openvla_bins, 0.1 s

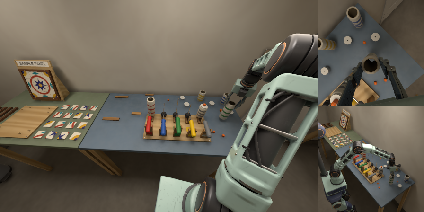R 488 -13 714, 10 58 81, 84 39 -38, 53. Base. Camera 675, 0 -70 -72

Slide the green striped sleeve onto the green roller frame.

123 116 116 127 127 126 90 128 128 128
